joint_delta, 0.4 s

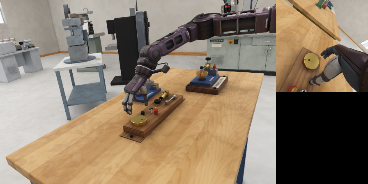R joints 89 29 -106 71 102 -38 -11, 619 -64 82, 0 0 -100, 67 75 0, 70, tips 13 -2 104, 20 81 106, 5 80 106, -8 34 55, -18 33 50. Torso joints 678. Camera 504 569 379, 16 -92 -35, -99 -13 -10

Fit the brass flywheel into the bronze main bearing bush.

R479469513483499499473501t500500500i500500500m500501500r500499499l500500500
